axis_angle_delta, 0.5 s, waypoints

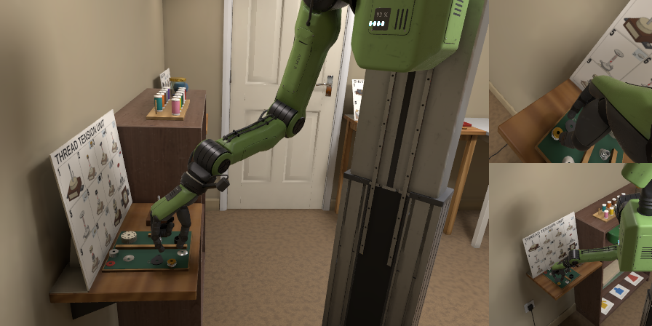R 425 -303 62, 3 4 -100, 90 -44 1, 14, tips 15 26 124, 15 67 126, 6 44 74, -10 40 66. Base. Camera 848 272 516, -71 -61 -34, -66 75 4

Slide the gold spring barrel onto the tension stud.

position: -0.1 0.1 -4.0; rotation: 0.96 0.27 0.07 0.9; gripper: 1.5; thumb: 0.0 0.0 0.0; index: 0.0 0.1 0.0; middle: 0.0 0.0 0.0; ring: 0.0 0.0 -0.1
